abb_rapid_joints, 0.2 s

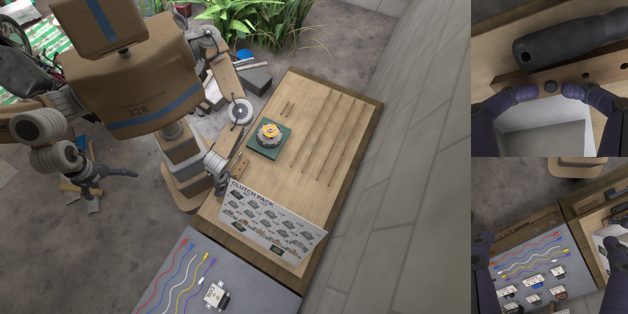R joints 144 27 -112 106 -83 46 72, 340 -230 1274, 0 0 -100, 0 100 0, 126, tips 0 -74 146, 0 74 147. L joints 73 2 -105 67 -67 -21 80, 426 102 873, 18 5 -98, -26 97 0, 22, tips 0 20 130, 0 -19 130. Torso joints 629. Base. Camera 715 34 1961, -35 16 -92, 49 87 -4
T_ROB_R: MoveAbsJ [143.9,26.9,-112.2,105.6,-83.0,46.2,72.1], vmax, fine, tool0;
T_ROB_R: g_MoveTo 126.1;
T_ROB_R: Set_thumb [0.0,-74.4,146.1];
T_ROB_R: Set_index [0.0,73.6,146.7];
T_ROB_L: MoveAbsJ [73.1,1.5,-105.1,66.5,-66.8,-20.7,79.7], vmax, fine, tool0;
T_ROB_L: g_MoveTo 22.4;
T_ROB_L: Set_thumb [0.0,20.4,129.9];
T_ROB_L: Set_index [0.0,-18.6,129.7];
Set_torso [629.2];
Set_base [0.0,0.0,0.0];

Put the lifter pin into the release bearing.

T_ROB_L: MoveAbsJ [73.1,1.5,-105.1,66.6,-66.8,-20.7,79.8], vmax, fine, tool0;
T_ROB_L: g_MoveTo 17.1;
T_ROB_L: Set_thumb [0.0,14.4,129.9];
T_ROB_L: Set_index [0.0,-14.6,130.7];
